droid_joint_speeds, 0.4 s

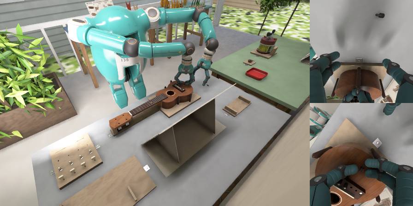R joints 96 -15 -64 35 72 -87 16, 424 225 68, 0 0 -100, 63 78 0, 13, tips 0 -15 130, 12 15 130, -12 14 130. L joints 63 84 -68 100 -75 62 27, 432 341 58, 2 -30 -95, 100 5 0, 89, tips 0 54 145, 12 -53 147, -12 -53 147. Torso joints 478. Base. Camera 1004 -347 646, -63 37 -68, 54 84 -3

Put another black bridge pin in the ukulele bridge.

[0.05, 0.08, -0.05, 0.14, 0.09, -0.03, 0.22, 0.89, 0.000, 0.000, 0.000, 0.000, -0.006, -0.001, 0.000, 0.000, 0.000, 0.00, -0.01, 0.00, 0.00, -0.01, 0.00, 0.01, 0.29, 0.000, 0.000, 0.000, 0.000, 0.000, 0.000, 0.000, 0.000, 0.000, 0.002, 0.000, 0.000, 0.000]
